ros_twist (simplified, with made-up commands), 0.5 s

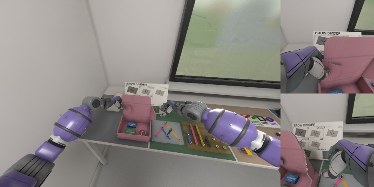R 550 -123 158, 6 61 -79, 98 -17 -6, 39, tips 15 20 124, 21 74 125, 4 74 125, -12 74 121. L 577 120 159, -1 -62 -79, -100 1 0, 1, tips 12 -41 122, 21 -56 125, 4 -57 124, -13 -59 122. Base. Camera 153 3 635, 77 3 -64, 3 -100 0

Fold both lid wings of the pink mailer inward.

right_twist: {linear: {x: 0.001, y: 0.039, z: -0.001}, angular: {x: 0.00, y: -0.03, z: -0.02}}
right_gripper: {position: 0.047}
right_thumb: {thumb_x: 0.000, thumb_y: -0.009, thumb_z: 0.000}
right_index: {index_x: 0.000, index_y: 0.010, index_z: 0.000}
right_middle: {middle_x: 0.000, middle_y: 0.009, middle_z: 0.000}
right_ring: {ring_x: 0.000, ring_y: 0.010, ring_z: 0.000}
left_twist: {linear: {x: 0.000, y: 0.000, z: 0.000}, angular: {x: 0.00, y: 0.00, z: 0.00}}
left_gripper: {position: 0.000}
left_thumb: {thumb_x: 0.000, thumb_y: 0.000, thumb_z: 0.000}
left_index: {index_x: 0.000, index_y: 0.000, index_z: 0.000}
left_middle: {middle_x: 0.000, middle_y: 0.000, middle_z: 0.000}
left_ring: {ring_x: 0.000, ring_y: 0.000, ring_z: 0.000}
cmd_vel: {linear: {x: 0.000, y: 0.000}, angular: {z: 0.000}}
